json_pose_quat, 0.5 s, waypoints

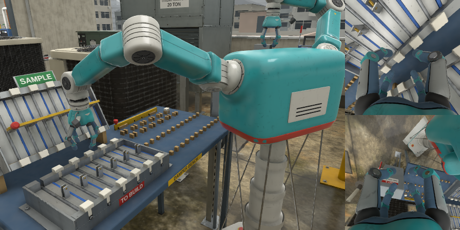R 270 -197 397, 0 0 -100, 0 100 0, 40, tips 0 -27 123, 26 0 123, 0 26 123, -26 0 123. L 178 707 114, 2 1 -100, -50 86 0, 59, tips 0 36 123, 36 0 123, 0 -36 123, -36 0 123. Base. Camera -651 765 488, 85 -40 -34, -43 -90 -1
{"right": {"position": [0.270, -0.197, 0.397], "rotation": [0.002, 0.001, 1.000, 0.001], "gripper": 0.040, "thumb": [0.000, -0.027, 0.123], "index": [0.026, 0.000, 0.123], "middle": [0.000, 0.026, 0.123], "ring": [-0.026, 0.000, 0.123]}, "left": {"position": [0.178, 0.707, 0.114], "rotation": [0.011, -0.260, 0.965, 0.005], "gripper": 0.059, "thumb": [0.000, 0.036, 0.123], "index": [0.036, 0.000, 0.123], "middle": [0.000, -0.036, 0.123], "ring": [-0.036, 0.000, 0.123]}, "base": [0.000, 0.000, 0.000]}

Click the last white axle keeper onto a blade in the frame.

{"right": {"index": [0.027, 0.000, 0.123], "middle": [0.000, 0.027, 0.123], "ring": [-0.027, 0.000, 0.123]}, "left": {"position": [0.285, 0.536, 0.115], "rotation": [0.007, -0.259, 0.966, -0.002], "gripper": 0.060, "thumb": [0.000, 0.036, 0.122], "middle": [0.000, -0.037, 0.122], "ring": [-0.037, 0.000, 0.123]}}
